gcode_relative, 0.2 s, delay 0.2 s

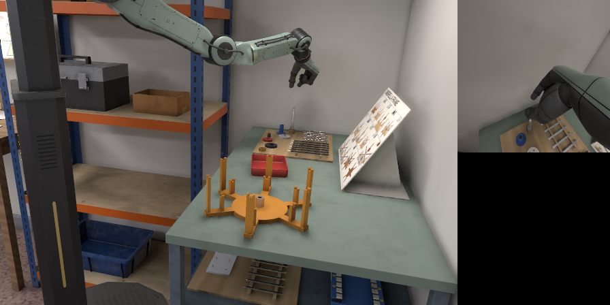R 901 126 233, -2 51 -86, 100 4 0, 12, tips 19 34 149, 21 78 150, 8 52 90, -14 48 80. Base. Camera -175 -1171 470, 47 82 -32, 87 -49 3

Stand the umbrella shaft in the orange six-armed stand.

G91 G1 X-0.3 Y-0.2 Z-20.8
